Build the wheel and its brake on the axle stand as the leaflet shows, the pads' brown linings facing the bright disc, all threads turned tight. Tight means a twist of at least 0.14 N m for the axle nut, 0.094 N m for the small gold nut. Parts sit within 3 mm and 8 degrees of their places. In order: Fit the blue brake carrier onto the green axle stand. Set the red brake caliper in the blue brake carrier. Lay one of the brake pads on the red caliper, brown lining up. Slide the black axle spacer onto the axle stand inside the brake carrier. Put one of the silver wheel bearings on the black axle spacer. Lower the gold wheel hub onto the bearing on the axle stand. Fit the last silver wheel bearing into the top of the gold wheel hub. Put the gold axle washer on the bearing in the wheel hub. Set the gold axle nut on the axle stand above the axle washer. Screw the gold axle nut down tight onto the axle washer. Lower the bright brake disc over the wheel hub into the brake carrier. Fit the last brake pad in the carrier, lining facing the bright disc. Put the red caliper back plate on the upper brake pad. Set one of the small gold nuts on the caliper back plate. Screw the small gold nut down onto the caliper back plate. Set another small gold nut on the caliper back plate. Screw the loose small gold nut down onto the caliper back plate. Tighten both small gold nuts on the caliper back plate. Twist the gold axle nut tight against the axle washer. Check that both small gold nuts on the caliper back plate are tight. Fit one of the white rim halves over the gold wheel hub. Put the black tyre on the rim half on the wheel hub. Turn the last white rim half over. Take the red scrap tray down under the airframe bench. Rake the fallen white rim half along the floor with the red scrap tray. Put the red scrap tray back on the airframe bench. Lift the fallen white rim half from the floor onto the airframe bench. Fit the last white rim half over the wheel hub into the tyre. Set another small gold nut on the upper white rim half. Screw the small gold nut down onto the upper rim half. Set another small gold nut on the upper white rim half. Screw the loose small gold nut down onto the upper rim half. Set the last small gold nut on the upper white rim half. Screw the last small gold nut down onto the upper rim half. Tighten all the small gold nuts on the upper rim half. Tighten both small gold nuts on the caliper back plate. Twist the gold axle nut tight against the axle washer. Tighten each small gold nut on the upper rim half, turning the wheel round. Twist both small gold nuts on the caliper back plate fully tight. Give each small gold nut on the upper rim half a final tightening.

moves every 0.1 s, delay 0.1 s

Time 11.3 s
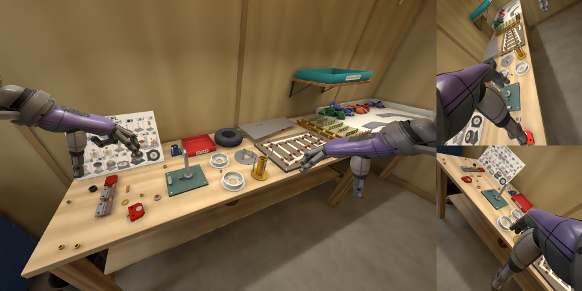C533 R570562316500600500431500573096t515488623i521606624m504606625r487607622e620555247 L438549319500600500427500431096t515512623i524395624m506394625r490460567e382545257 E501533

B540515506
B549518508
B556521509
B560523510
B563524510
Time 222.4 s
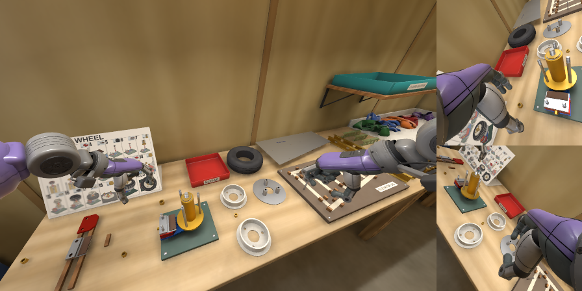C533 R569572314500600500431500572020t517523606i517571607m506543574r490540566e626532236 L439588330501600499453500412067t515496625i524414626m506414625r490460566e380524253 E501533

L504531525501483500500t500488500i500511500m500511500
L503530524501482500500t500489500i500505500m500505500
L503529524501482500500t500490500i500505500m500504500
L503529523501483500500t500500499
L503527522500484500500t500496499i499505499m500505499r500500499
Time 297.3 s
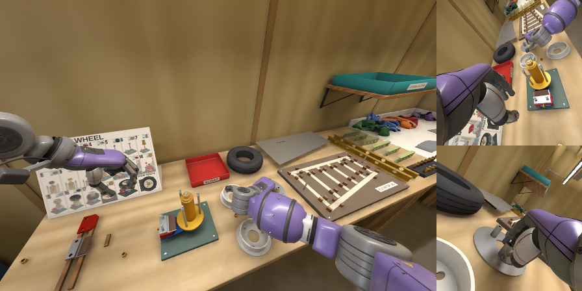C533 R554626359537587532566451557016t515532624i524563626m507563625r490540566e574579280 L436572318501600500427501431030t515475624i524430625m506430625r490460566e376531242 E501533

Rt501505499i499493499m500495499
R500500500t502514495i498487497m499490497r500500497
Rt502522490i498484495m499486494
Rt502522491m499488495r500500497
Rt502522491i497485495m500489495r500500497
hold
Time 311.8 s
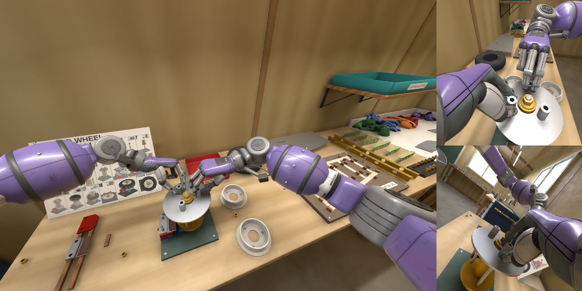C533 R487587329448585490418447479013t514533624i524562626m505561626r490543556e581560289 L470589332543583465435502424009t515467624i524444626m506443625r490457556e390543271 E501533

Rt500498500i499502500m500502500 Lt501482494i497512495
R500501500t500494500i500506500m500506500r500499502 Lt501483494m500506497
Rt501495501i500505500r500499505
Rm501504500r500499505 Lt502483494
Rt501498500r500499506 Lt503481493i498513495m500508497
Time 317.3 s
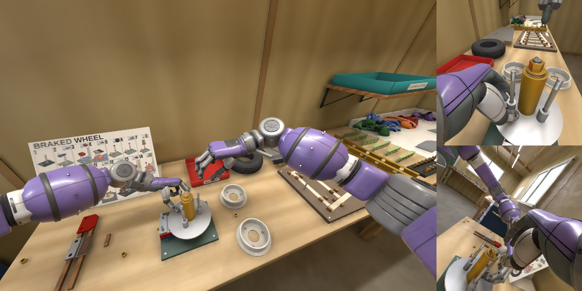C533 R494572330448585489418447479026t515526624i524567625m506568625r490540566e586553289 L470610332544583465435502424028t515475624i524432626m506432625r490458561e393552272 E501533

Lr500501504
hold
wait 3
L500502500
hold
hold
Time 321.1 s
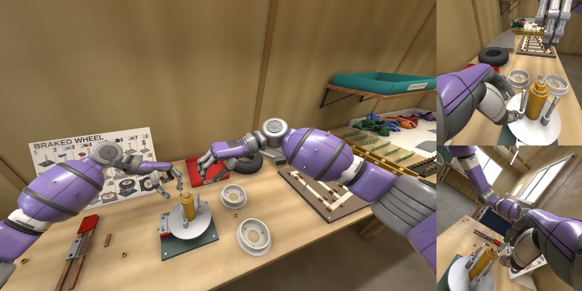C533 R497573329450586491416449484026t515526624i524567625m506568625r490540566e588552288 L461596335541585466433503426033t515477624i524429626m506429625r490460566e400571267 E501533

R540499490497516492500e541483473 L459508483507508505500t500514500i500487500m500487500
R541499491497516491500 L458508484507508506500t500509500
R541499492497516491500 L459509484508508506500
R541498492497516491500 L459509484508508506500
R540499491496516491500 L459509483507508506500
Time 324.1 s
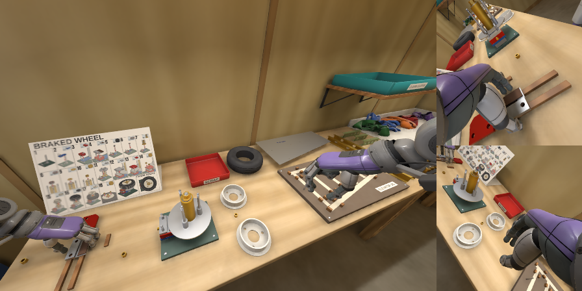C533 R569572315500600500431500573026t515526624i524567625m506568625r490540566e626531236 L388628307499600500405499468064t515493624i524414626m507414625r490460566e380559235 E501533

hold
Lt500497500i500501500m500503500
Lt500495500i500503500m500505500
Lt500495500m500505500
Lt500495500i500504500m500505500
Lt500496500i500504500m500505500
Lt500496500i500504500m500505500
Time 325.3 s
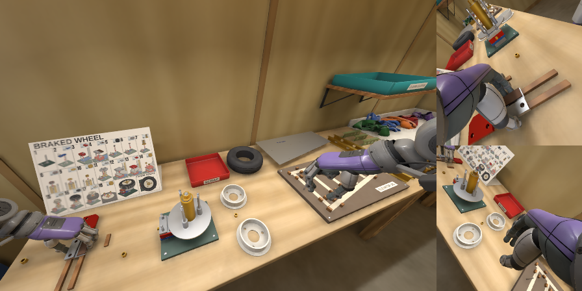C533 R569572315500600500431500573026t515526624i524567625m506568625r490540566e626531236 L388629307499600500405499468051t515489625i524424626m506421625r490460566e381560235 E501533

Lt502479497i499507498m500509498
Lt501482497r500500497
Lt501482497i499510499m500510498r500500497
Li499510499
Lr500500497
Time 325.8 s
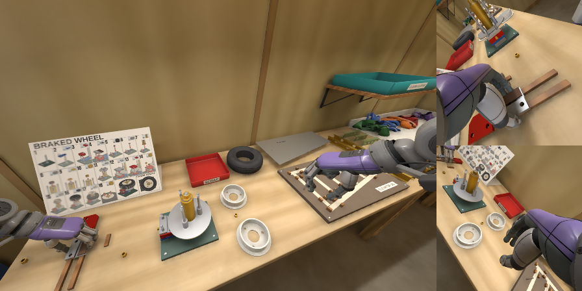C533 R569572315500600500431500573026t515526624i524567625m506568625r490540566e626531236 L388629307499600500405499468047t515485624i524423625m507423625r490460562e381560235 E501533

hold
R498499501500500501500t500497500i500503500m500503500 L500498500r500499497
R490494505500500507500t500491500i500509500m500508500 L500491500
R481488510500500513500t500486500i500514500m500513500 L501481500499500499500
R476485513500500517500t500484500i500516500m500516500 L507470503496498498500r500499498
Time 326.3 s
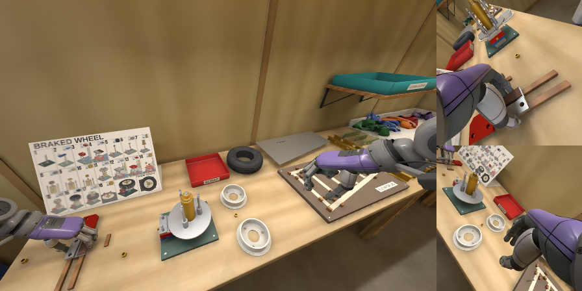C533 R567571316496600500431497573033t515523624i524571625m506571625r490540566e626531237 L388627307499600500405499468047t515485624i524423626m507423625r490459558e380559235 E501533

R473485514501500519500t500486500i500514500m500514500 L514464506493495496500
R472485515501500520500 L522468510489492493500
R472484515501500520500 L527475512487491491500
R472484515500500519500e496502515 L529481513486490491500
R471484515500500520500 L529481512485490491500
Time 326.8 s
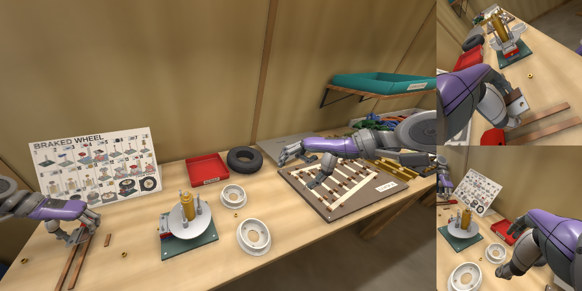C533 R552562323464593501436474572070t515505624i524590626m506589625r490540566e625533244 L397612310509599486409502459047t515485624i524423626m507423625r490458556e380556239 E501533

R472484515501500520500 L529482512485490491500
R471485515501500520500 L530481513485490491500
R471486515501500519500 L529482512485489491500
R471486515500501519500 L528482511486489491500
R470485515500501520500 L529482511486489490500
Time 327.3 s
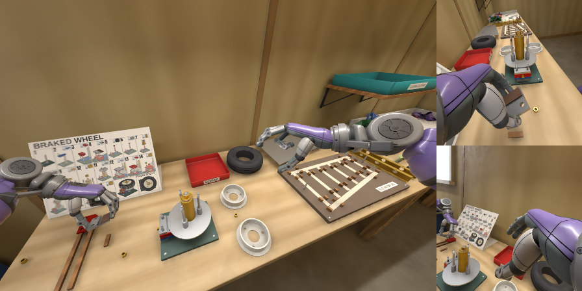C533 R536553331434575502448453572071t515504624i524590626m506589625r490540566e622536253 L413602316528589464418502442047t515485624i524423626m507423625r490458556e384561249 E501533

R471485514501500520500 L529482512486490491500e508503515
R471486514501500520500e483532520 L529482512485490491500
R471487515501500519500e479539520 L529482512485490491500
R472488514500500518500e475542519 L529484511485490491500
R475488512500500516500e474539516 L530482511486489491500
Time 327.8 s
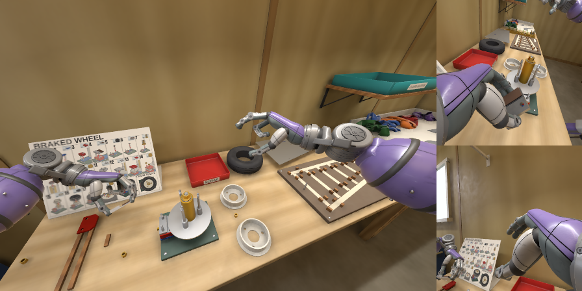C533 R520545339412548502468438571071t515504624i524590626m506589625r490540566e614550263 L429592321549571450430497428047t515485624i524423626m507423625r490458556e388563256 E501533

R486493507500501510500 L529482510486489491500
L530483510486489490500
L529482510486490491500
L530482510485490491500
L529483511485489491500
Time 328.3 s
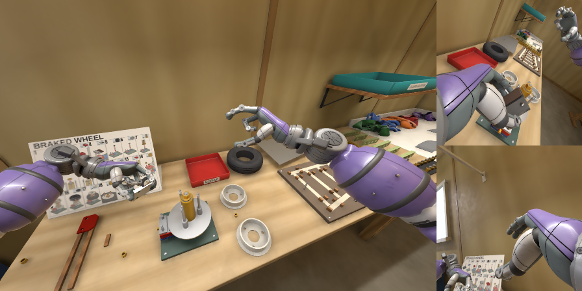C533 R513541342406534503478434571071t515504624i524590626m506589625r490540566e607560268 L445582326569548445444487418047t515485624i524423626m507423625r490458556e392566260 E501533

L530484510485489491500
L530483509486490491500
L530483509486490491500
L529483509486489491500e503502502
L530483509485489490500t503482497m499510497r500499500
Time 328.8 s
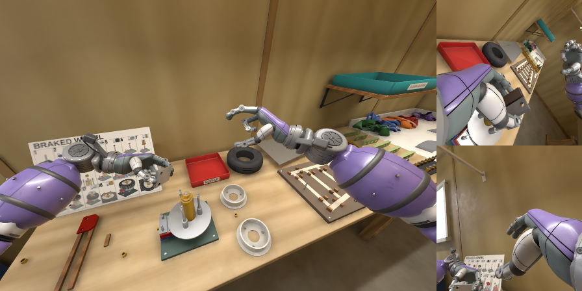C533 R513541342406534503478434572071t515504624i524590626m506589625r490540566e607560267 L461572332584522450456473415047t515485624i524423626m507423625r490458556e395569263 E501533

L529483509485489491500
L530484509485490491500
L530482509486490491500
L530483508486490491500
L531482508485489491500t500481497m500509498
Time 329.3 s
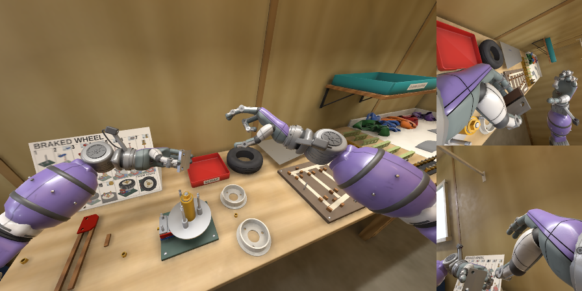C533 R513541342406534503478434572071t515504624i524590626m506589625r490540566e607560267 L477562337593495464466456417047t516485624i524423626m506424625r490457556e398571265 E501533

L531482508485489491500
L531482508485489491500
L530483508486490491500
L528484508487490492500
L525485507488491493500e502488513
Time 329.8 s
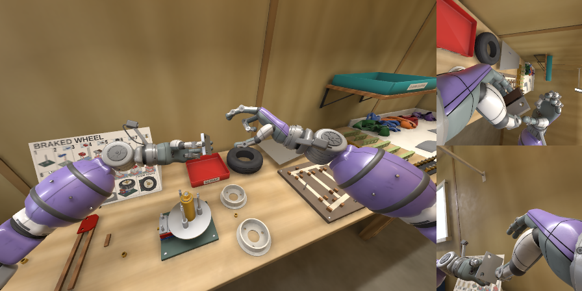C533 R513541342406534503478434571071t515504624i524590626m506589625r490540566e607560267 L493552342595474486472440425047t515485624i524423626m506424625r490457556e401571269 E501533

L516490504492495495500e500489509
L505497501496498498500e500495503
hold
L499500500
hold
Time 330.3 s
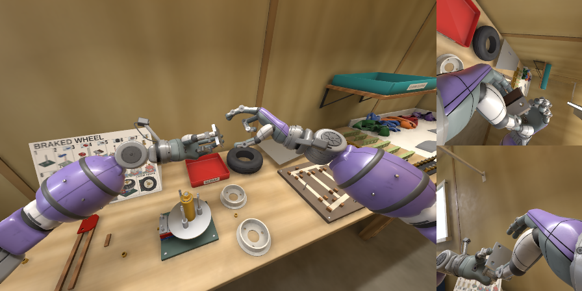C533 R513541342406534503478434571071t515504624i524590626m506589625r490540566e607560267 L500548344594466498474433430047t515485624i524423626m506424625r490457556e402567272 E501533

R498500500
R491503500500499499500
R483507500499499499500
R482508501499499499500
R483506501499500499500
R486505500
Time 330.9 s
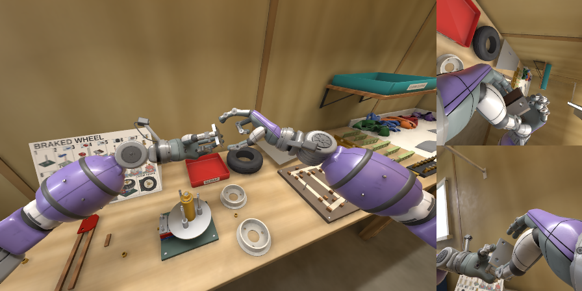C533 R508544342406535501476435572071t515504624i524590626m506589625r490540566e604561270 L500548344594466498474433430047t515485624i524423626m506424625r490457556e402567272 E501533

R488505499 L500500500
R492503500
R497501500
hold
hold
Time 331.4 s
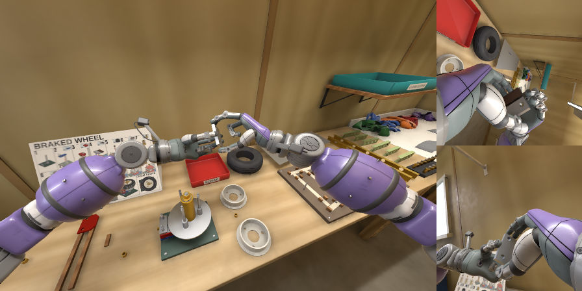C533 R502546342407536501476435572071t515504624i524590626m506589625r490540566e602561272 L500548344594466498474433430047t515485624i524423626m506424625r490457556e402567272 E501533

Rt500504500i500498500m500497500
Rt500506500i500496500m500495500
Ri500496500m500495500
Rt500505500i500496500m500495500
Rt500504500i500496500m500495500
Rt500504500i500495500m500500499
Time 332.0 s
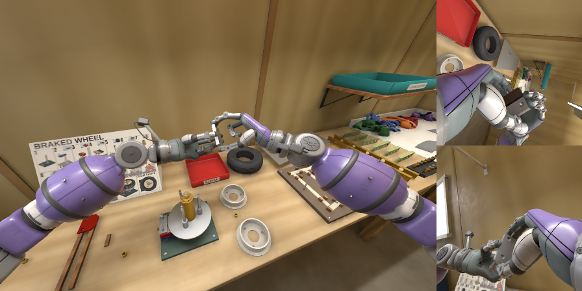C533 R503546342407536501476435572059t515511624i524585626m506584626r490540566e602561272 L500548344594466498474433430047t515485624i524423626m506423625r490457556e402567272 E501533

Rt500499500i500495500m500501500
Rt501504500i500499500m500497500
Rt501511499i500496499m500493499r500500498
Rt501518498i499493499m500491498r500500497
Ri499492499m500491498r500500497
Rt501518498i499490500m500490499r500500497
Rr500500497
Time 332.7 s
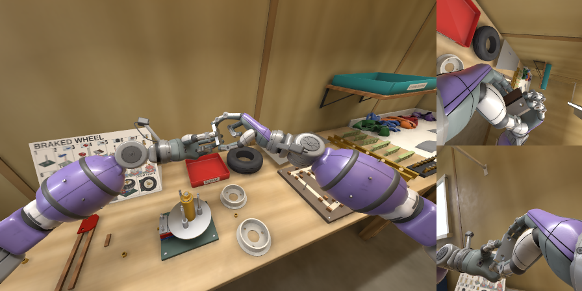C533 R502546342407536501476435572055t515513624i524583625m506583625r490540563e602561272 L500548344594466498474433430047t514485624i524423626m506423625r490457556e402567272 E501533

Rr500500497
Rm500490498r500501497
R500500500 Lt501486498i500507499m500507498
Rr500501498 Lt500495500i500502500m500503500
Lt500501500i500499500m500499500
Ri499491499r500501498 Lt500501500i500499500m500499500
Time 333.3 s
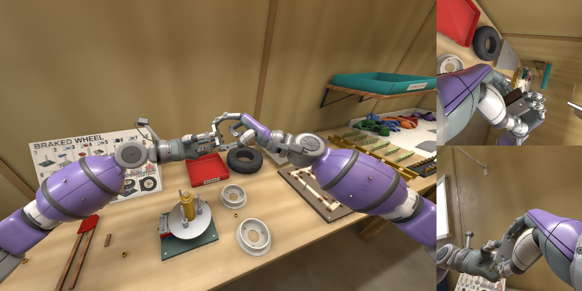C533 R502546342407536501476435572055t515513624i524582626m507582626r490541558e602561272 L500548344594466498474433430048t514486624i524423626m506423625r490457556e402567272 E501533

Lt500502500i500498500m500498500
Lt500502500i500498500m500498500
Lt501505500i500494500m500494500r500501502
Lt501505500i500493500m500493500r500501505
Lr500503506
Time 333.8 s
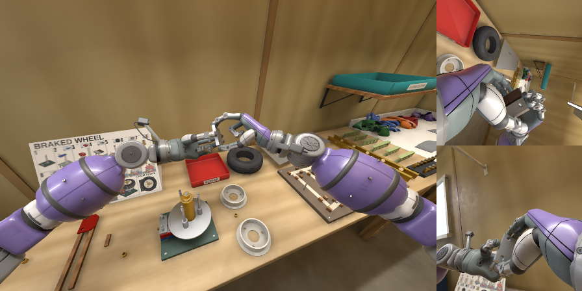C533 R502546342407536501476435572055t515512624i524582625m506582625r490542556e602561272 L500548344594466498474433430056t514489624i524419626m506419625r490457556e402567272 E501533

Lr500502506
Lr500501505
hold
Lr500500502
hold
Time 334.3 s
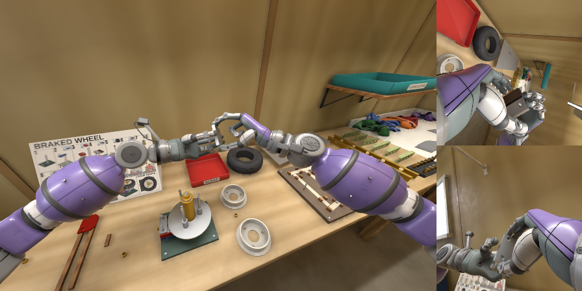C533 R502546342407536501476435572055t515512624i524582625m506582625r490542556e602561272 L500548344594466498474433430064t515493624i524414626m506414625r490460565e402567272 E501533

hold
L489504500
L477508500501500500500
L466512500502501501500
R499497500 L463513499503503503500
R500483500 L466511497507505507500
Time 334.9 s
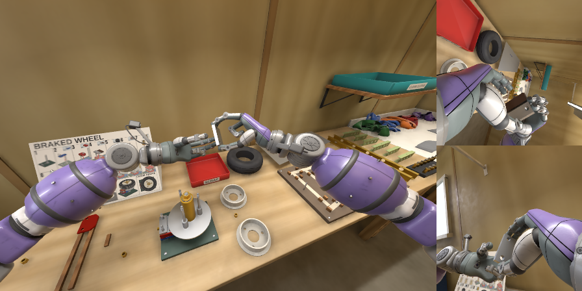C533 R503546342407536501476435572055t515512624i524582625m506582625r490542556e602561272 L492551344594467497474434430065t515493624i524414626m506414625r490460566e399569268 E501533

R500466500500500499500 L473508495511507510500
R500452499 L481505495512508512500
R499444499e508448510 L484505494513509512500
R498442496499501498500e508440506 L485503494513509512500
R497442492499502495500 L486504494512509512500
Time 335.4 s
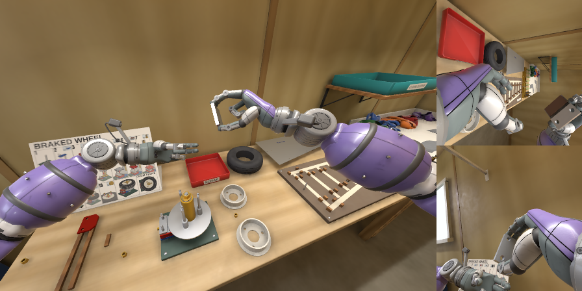C533 R502527342407537501475435572055t515512624i523582625m506582625r490542556e605545276 L479556341597485481476443421065t515493624i524414626m506414625r490460566e396568264 E501533

R495450483499502492500 L487502494512508511500
R493459477498503489500e504427485 L488503494511508510500
R492467472497504487500e500429478 L489503494510507510500
R490474467497505485500e497433473 L489502495510507511500
R489482463496506483500e494444473 L488502494511508511500
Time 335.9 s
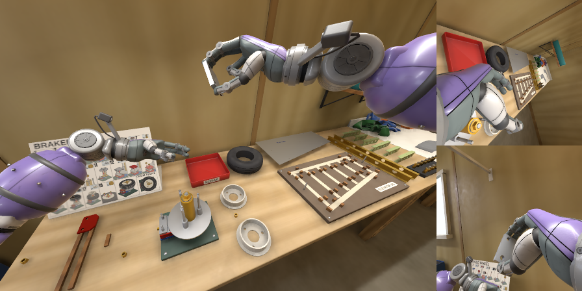C533 R499505333414551503469442576055t515512624i523582625m506582625r490542556e608510271 L472558338594509466474455415065t515493624i524414626m506414625r490460566e394564265 E501533

R488489460496507482500e491457478 L487503493512509512500
R487493460495507481500e490469486 L486504493513509512500
R487496461495506481500e487477495 L487503493513509512500
R486500461496506481500e483479500 L487503493513509512500
R487504467497505484500e482481502 L487503492513509513500
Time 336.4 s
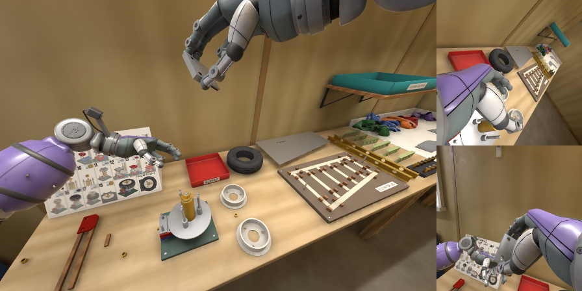C533 R494500314435576507462460583055t515512624i523582625m506582625r490542556e603489262 L465561334583536458469469410065t515493624i524414626m506414625r490460566e392560266 E501533

R491504481498503490500 L489503493511508511500
R497501494 L494501496506504506500
hold
hold
L500500500500500500500
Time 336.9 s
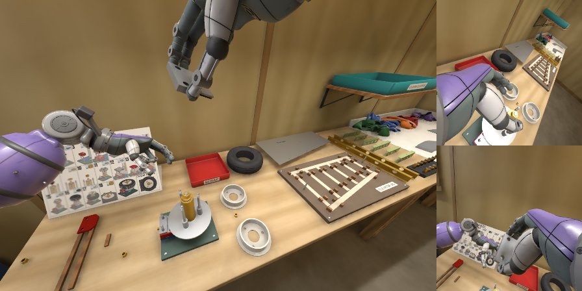C533 R491502305448585508461468586055t515512624i524582625m506582625r490542556e598483262 L460563331572554457463477410065t515493624i524414626m506414625r490460566e390557265 E501533

Re500503504
Re500512513
R500500500e499521522
Re497525526
Re495525526
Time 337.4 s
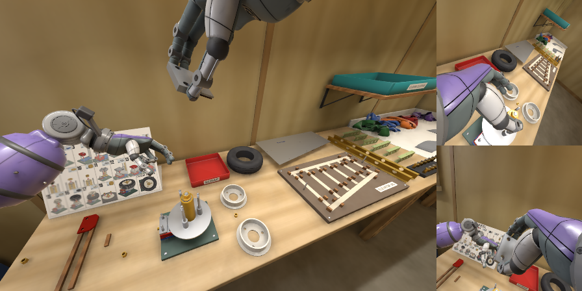C533 R491502305448585507461468586055t515512624i524582625m506582625r490542556e598488267 L460563331572554457463477410065t515493624i524414626m506414625r490460566e390557265 E501533

Rt502519497m499491498r500501500e494527526
Re491528526
Re488529526
Re486529525
Re482529526
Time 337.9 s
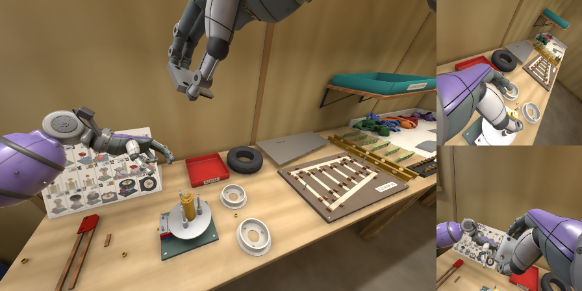C533 R491502305448585508461468586055t515512624i523582625m506582625r490543556e594502281 L460563332572554457463477410065t515493624i524414626m506414625r490460566e390557265 E501533

Re478529524 Le499497500
Re475529523
Re481520515
hold
hold
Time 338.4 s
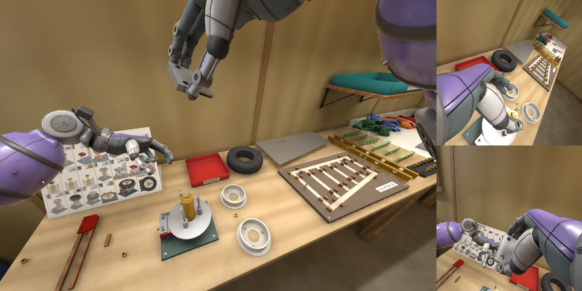C533 R491502305447585507461468586055t515512624i523582625m505582625r490543556e584517292 L460563331572554457463477410065t515493624i524414626m506414625r490460566e390557265 E501533

hold
hold
R495514502499501497500 L486507499501498505500t500503500i500497500m500497500
R490528504499502495500 L472514498503495510500t500506500i500494500m500494500
R484540506498502493500 L460520497504492514500t500505500
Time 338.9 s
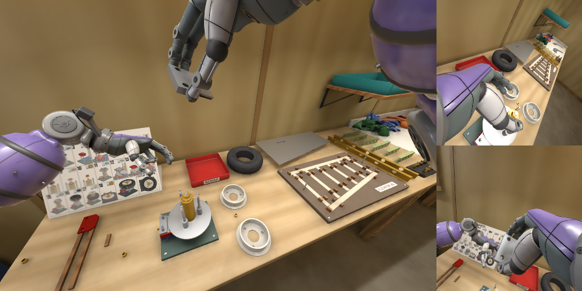C533 R490504305449586507461469587055t515512624i523582625m505582625r490543556e583517293 L458564332571556458465477409066t515494624i524413626m506413625r490460566e389556264 E501533

R482545507498502493500t500518498 L456522496504491516500
R481550507498503492500 L453524496504491517500
R482550507499503492500 L453524496504491517500
R482549507498503492500 L454524496504491517500
R482549507498503492500 L454524496504491517500
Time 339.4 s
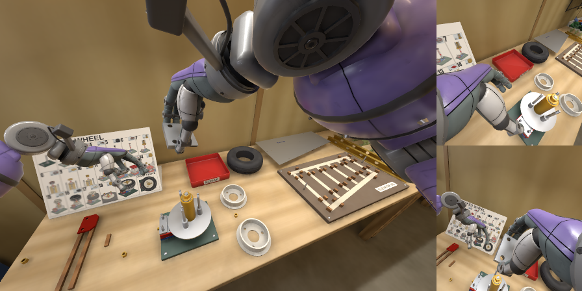C533 R482528309461592507461477589055t514512624i523582625m505582625r490543556e576525297 L435576330558577473486477404076t515499624i524408626m506408625r490460566e380549250 E501533

R481549507498503492500 L454524496504491518500
R481548507499502492500e479514506 L455524496504491517500
R482549507498502492500e478514505 L455524497504491517500
R482548507498503492500e477515504 L455524497504491517500
R482548507498503492500e475516503 L455524497504491517500
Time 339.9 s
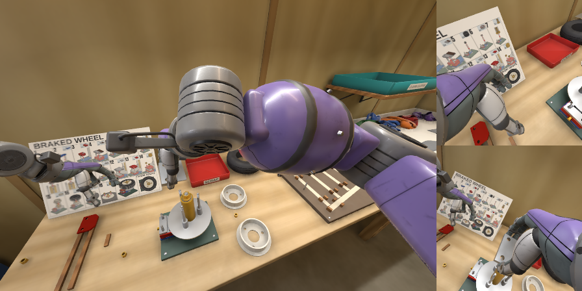C533 R473554312475597504463486592055t514512624i523582625m505582625r490543556e566533300 L410589329535593487508483402076t515499624i524408626m506408625r490460566e376538239 E501533

R481550507498503492500e474517502 L455526496504491517500
R481550507498503492500 L455526496504490517500
R481548508499502492500 L457525497504491517500
R482549507499502492500 L468528498503494513500
R483549507499503492500e472517497 L481529499502496508500
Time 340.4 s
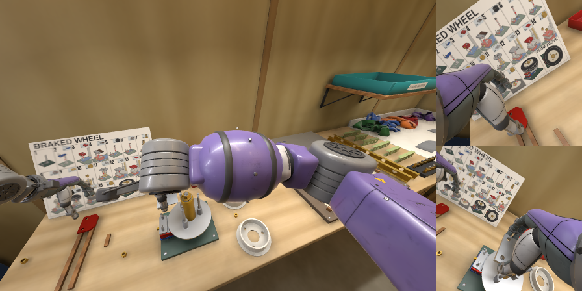C533 R463580316490599502466495594055t514512624i523582625m505582625r490543556e552543301 L386603328507600498528496404076t515499624i524408626m506408625r490460566e375532235 E501533

R485545506499502494500e476515496 L491519500
R488541505499502495500e481515495
R494533502
R498526500e496518494
R500515500500500500500e500514496
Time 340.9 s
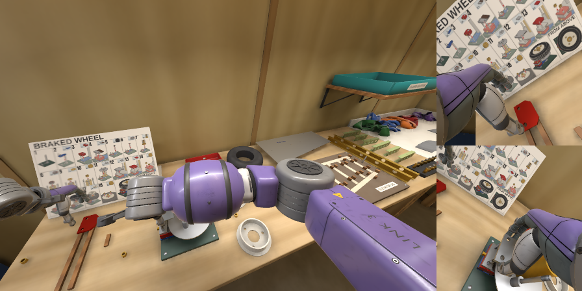C533 R457602319501600500469500595055t514512624i523582625m505582625r490543556e541551299 L380611328500600499532500405076t515499624i524408626m506408625r490460566e375535235 E501533

hold
hold
hold
R500502501498500501500
R499504501497501502500
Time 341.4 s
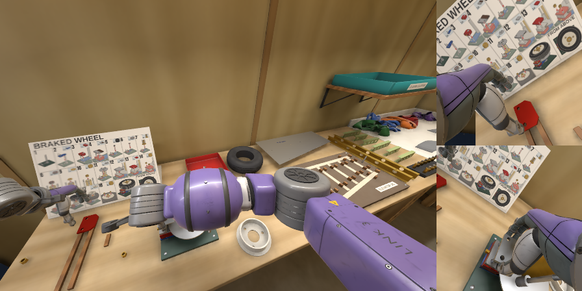C533 R457606319501600500469500595055t514512624i523582625m505582625r490543556e541555298 L380611328500600499532499405076t515499624i524408626m506408625r490460566e375535235 E501533

R499505501496501502500
R499505501496501502500
hold
R500502501499501501500
R500500500
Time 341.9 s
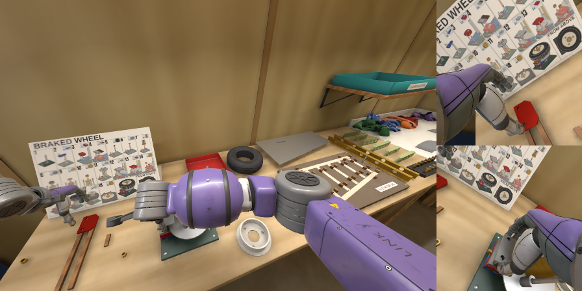C533 R456608319498600494470505595055t514512624i523582625m506582625r490543556e541556297 L380611328500600499531499405076t515499624i524408626m506408625r490460566e375535235 E501533

hold
R500500500
R500505500
R500510500500500499500
R500513500
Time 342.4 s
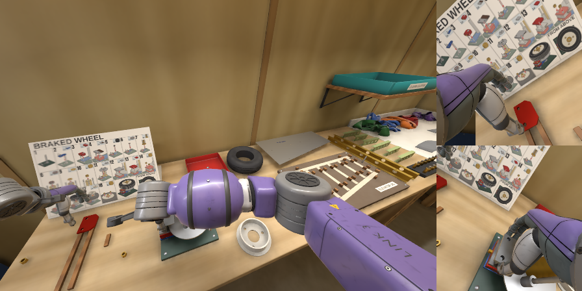C533 R456609319497600494471505596055t514512624i523582625m506581625r490543556e541557297 L380610328500600499531499405076t515499624i524408626m506408625r490460566e375535235 E501533

R500512501
R500509501
R500506500
hold
hold
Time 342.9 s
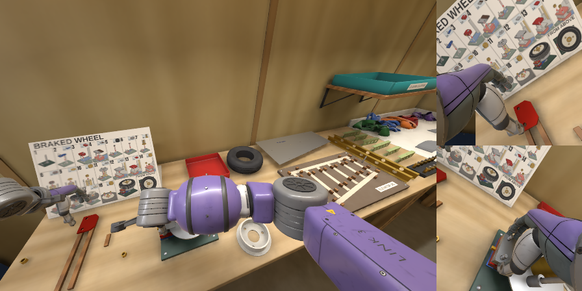C533 R456614319498600494471506596055t514512624i523582625m505581625r490543556e541560296 L380610328500600499531499405076t515499624i524408626m506408625r490460566e375535235 E501533

Rt501519498m501492499
hold
R500501500t501515498i499494500m501494499
Rt500505500i500498500m500498500
Rt500499500i500501500m499500500
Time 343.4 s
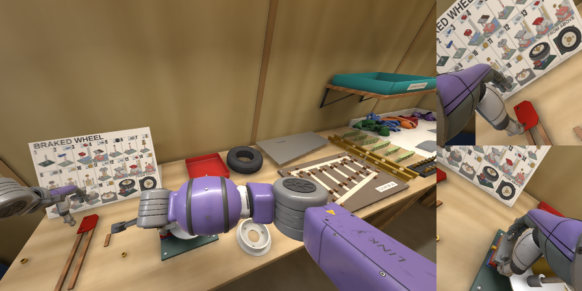C533 R456615319498600494471505596055t514512624i524582625m506581625r490543556e541560296 L380611328500600499531499405076t515499624i524408626m506408625r490460566e375535235 E501533

Rt500499500i500501500m499501500
Rt500498500i500502500m500502500
Rt500498500i500502500m500503500
Rt500494500i500505500m500506500r500499501
Ri500505500r500499505
Rt501496500r500497506
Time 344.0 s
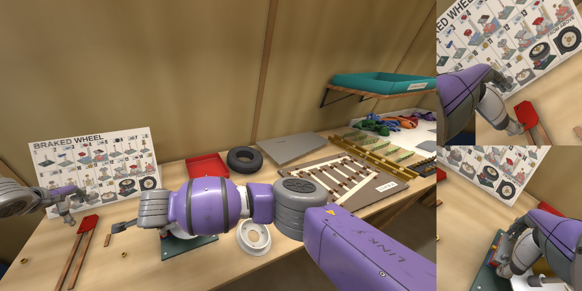C533 R456615319498600494471505596066t514506625i524587625m506587625r490543557e541560296 L380611328500600499531499405076t515499624i524408626m506408625r490460566e375535235 E501533

Rt501499500m501501500r500498507
Rm501501500r500499505
hold
hold
R500489500r500500501 L501501500
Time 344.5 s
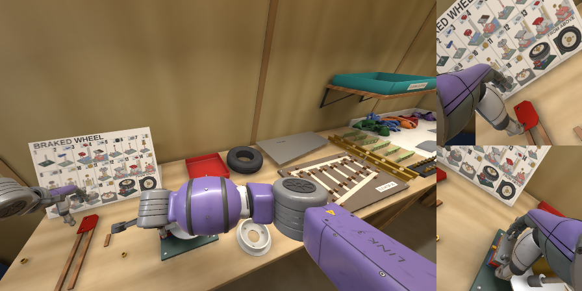C533 R456615319498600494471505596070t515504624i524589625m506589625r490540565e541560296 L380610328500600499531499405076t515499624i524408626m506408625r490460566e375535235 E501533

R501477500
R504464499e504480507
R509457495500499500500e509476508
R519456489500498500500e519478508
R530458483500496499500e529481507
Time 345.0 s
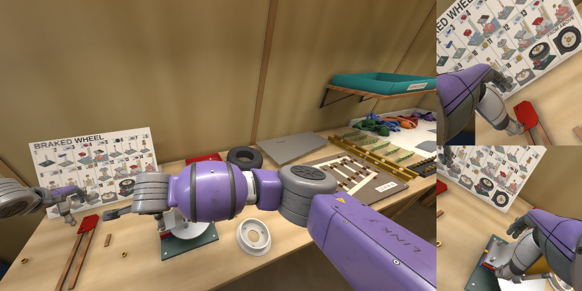C533 R459599318497600494470505595070t515504624i524589625m506589625r490540566e543553298 L381611328500600500531499405076t515499624i524408626m506408625r490460566e375536236 E501533

R536461481500496499500e533482505
R537460480500495500500e535481502
R538461480500495500500e535481500
R540462481500495499500e537481498
R545466484500495499500e541483494
